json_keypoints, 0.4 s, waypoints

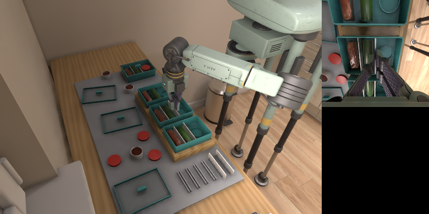R 556 31 88, 0 0 -100, -100 -1 0, 2. Base. Camera 897 640 715, -31 -67 -67, -90 43 0
{"arm": {"points": [556.3, 31.3, 208.3, 567.1, 31.3, 88.3, 545.1, 31.1, 88.3]}, "base": [0.0, 0.0, 0.000]}

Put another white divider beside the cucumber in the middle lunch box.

{"arm": {"points": [556.3, 31.2, 200.5, 574.7, 31.3, 80.5, 537.7, 31.1, 80.5]}}
